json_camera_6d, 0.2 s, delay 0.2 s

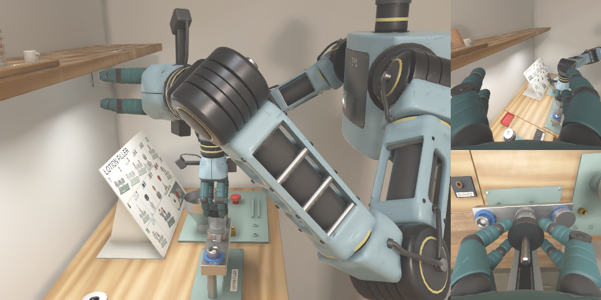R -23 138 981, 3 95 30, 11 -30 95, 34, tips 19 -25 130, 19 25 130, -19 29 131, -19 -29 131. L -97 -84 563, -42 -16 89, 91 -6 41, 112, tips 19 66 131, 19 -66 131, -19 -66 131, -19 66 131. Base. Camera 619, -3 -95 -30
{"right": {"position": [-0.023, 0.138, 0.981], "rotation": [-0.994, 0.000, 0.111, 0.106, -0.297, 0.949], "gripper": 0.034, "thumb": [0.019, -0.025, 0.130], "index": [0.019, 0.025, 0.130], "middle": [-0.019, 0.029, 0.131], "ring": [-0.019, -0.029, 0.131]}, "left": {"position": [-0.097, -0.084, 0.563], "rotation": [0.011, -0.985, -0.173, 0.909, -0.063, 0.412], "gripper": 0.112, "thumb": [0.019, 0.066, 0.131], "index": [0.019, -0.066, 0.131], "middle": [-0.019, -0.066, 0.131], "ring": [-0.019, 0.066, 0.131]}, "base": [0.000, 0.000, 0.000]}

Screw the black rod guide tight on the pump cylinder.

{"right": {"position": [-0.022, 0.137, 0.981], "rotation": [-0.993, 0.000, 0.116, 0.111, -0.297, 0.948], "gripper": 0.042, "thumb": [0.019, -0.029, 0.130], "index": [0.019, 0.028, 0.130], "middle": [-0.019, 0.031, 0.131], "ring": [-0.019, -0.032, 0.131]}, "left": {"position": [-0.096, -0.084, 0.563], "rotation": [0.012, -0.985, -0.172, 0.909, -0.061, 0.413], "gripper": 0.112, "thumb": [0.019, 0.066, 0.131], "index": [0.019, -0.066, 0.131], "middle": [-0.019, -0.066, 0.131], "ring": [-0.019, 0.066, 0.131]}, "base": [0.000, 0.000, 0.000]}
